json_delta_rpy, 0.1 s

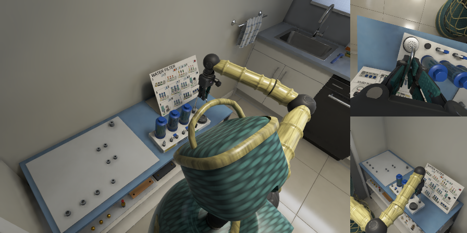R 676 -440 217, -3 -1 -100, -22 98 0, 8. Camera -1 203 986, 56 -39 -73, -46 -88 11

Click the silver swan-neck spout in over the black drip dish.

{"arm": {"position": {"x": 0.4, "y": -0.4, "z": 4.4}, "grip": 0.00}}
